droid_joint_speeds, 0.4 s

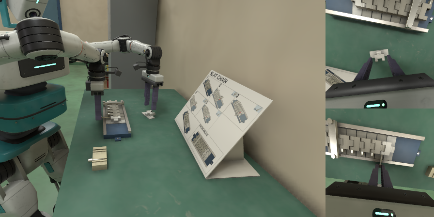R joints 109 -5 -100 101 -73 75 -110, 302 93 40, 0 0 -100, 52 -86 0, 10. L joints 105 54 -103 98 -81 89 -88, 476 289 57, 0 0 -100, -76 65 0, 56. Torso joints 348. Base. Camera 743 -598 418, -20 91 -37, 96 25 9

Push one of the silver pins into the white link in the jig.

[-0.02, -0.02, 0.00, -0.09, 0.00, 0.02, -0.07, 1.00, -0.05, -0.01, -0.01, 0.01, -0.03, -0.05, 0.01, 0.56, 0.000, 0.000, 0.000, 0.000]
